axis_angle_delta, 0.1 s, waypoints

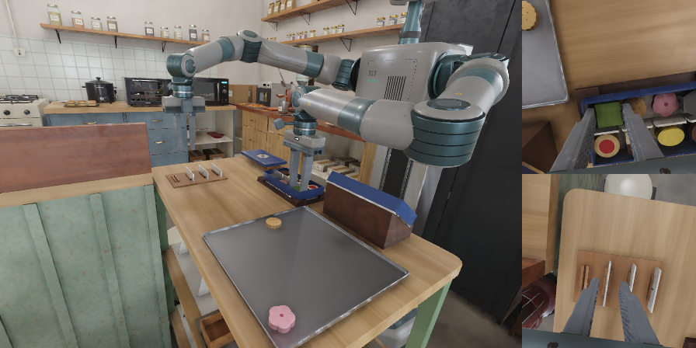R 755 -267 112, 0 0 -100, -100 -4 0, 30. L 493 38 40, 0 0 -100, 4 -100 0, 41. Base. Camera 950 603 345, -47 -81 -35, -87 48 5

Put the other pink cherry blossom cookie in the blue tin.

right position: 0.0 0.0 0.0; rotation: -0.15 0.05 0.99 0.4
left position: 0.2 -0.7 2.0; rotation: -0.32 0.94 -0.14 0.4
base: 0.0 0.0 0.0
